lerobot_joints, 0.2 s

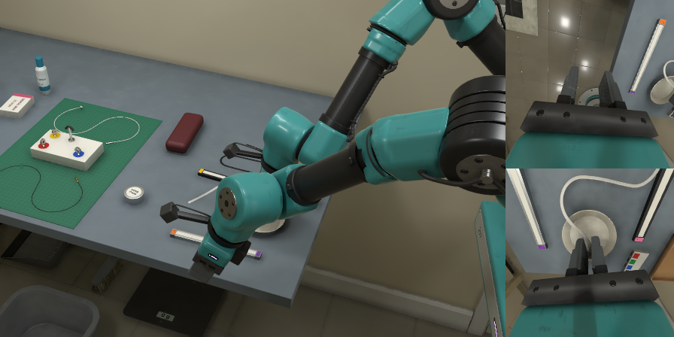R joints -19 45 110 -51 28 -119, 642 -60 879, 21 1 -98, 4 -100 -1, 10. L joints -8 38 106 -53 23 43, 710 197 943, 39 -5 -92, -13 -99 0, 36. Camera 530 912 1754, 11 -77 -63, -98 -17 4
{"right_j1.pos": -19.2, "right_j2.pos": 45.5, "right_j3.pos": 110.3, "right_j4.pos": -51.5, "right_j5.pos": 28.4, "right_j6.pos": -118.6, "right_grip.pos": 11, "left_j1.pos": -7.6, "left_j2.pos": 38.1, "left_j3.pos": 105.9, "left_j4.pos": -53.0, "left_j5.pos": 23.2, "left_j6.pos": 43.4, "left_grip.pos": 38}

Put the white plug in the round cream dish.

{"right_j1.pos": -18.6, "right_j2.pos": 46.4, "right_j3.pos": 110.7, "right_j4.pos": -53.6, "right_j5.pos": 27.5, "right_j6.pos": -116.8, "right_grip.pos": 0, "left_j1.pos": -7.6, "left_j2.pos": 38.1, "left_j3.pos": 105.9, "left_j4.pos": -53.1, "left_j5.pos": 23.2, "left_j6.pos": 43.4, "left_grip.pos": 38}
